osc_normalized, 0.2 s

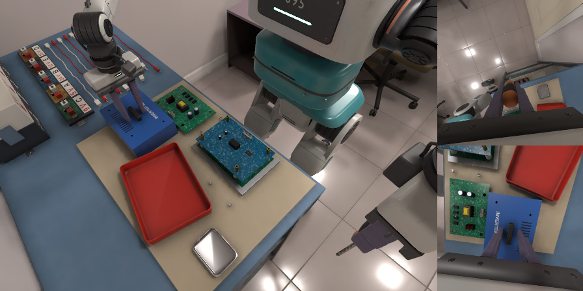R 486 -253 82, 0 0 -100, 100 0 0, 40. L 406 362 253, 0 0 -100, 98 -18 0, 29. Base. Camera 615 302 614, -35 -45 -82, -74 67 -5

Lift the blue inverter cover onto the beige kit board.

[0.000, 0.000, 0.009, 0.000, 0.000, 0.000, 0.38, 0.000, 0.000, 0.000, 0.000, 0.000, 0.000, 1.00, 0.000, 0.000, 0.000]
